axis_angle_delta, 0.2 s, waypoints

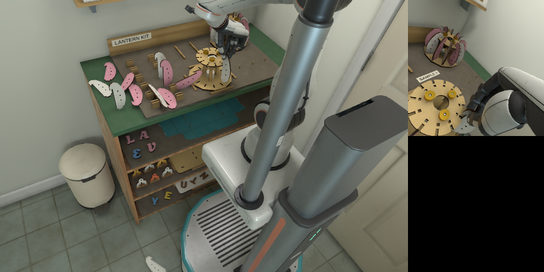R 492 -97 1039, 2 -6 -100, 29 -95 7, 0, tips 22 57 176, 33 78 178, 9 77 178, -14 61 80, -31 59 73. Base. Camera -336 526 1699, 55 -37 -75, -49 -87 7

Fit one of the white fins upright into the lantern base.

position: 0.3 0.1 -0.7; rotation: 0.97 -0.24 0.00 0.5; thumb: 0.4 3.3 -1.5; index: -0.4 -1.6 -0.7; middle: -0.2 -1.8 -0.9; ring: 0.0 0.1 0.0; little: 0.1 0.0 0.0
base: 0.0 0.0 0.0
